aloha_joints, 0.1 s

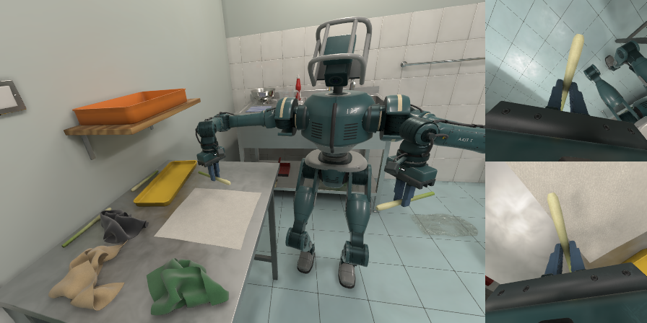R joints 68 81 -58 106 90 -100 -50, 395 -431 881, 1 1 -100, 96 -28 1, 14. L joints 85 53 -72 114 94 -105 12, 408 219 905, 0 0 -100, -76 -65 0, 15. Torso joints 271. Base. Camera 1080 70 1330, -80 -42 -42, -42 90 -10
[1.492, 0.922, -1.249, 1.996, 1.633, -1.825, 0.207, 0.13, 1.186, 1.414, -1.006, 1.845, 1.565, -1.751, -0.868, 0.13, 0.271, 0.000, 0.000, 0.000]

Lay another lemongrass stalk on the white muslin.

[1.491, 0.922, -1.249, 1.995, 1.633, -1.825, 0.206, 0.09, 1.201, 1.337, -1.003, 1.776, 1.528, -1.773, -0.723, 0.09, 0.271, 0.000, 0.000, 0.000]
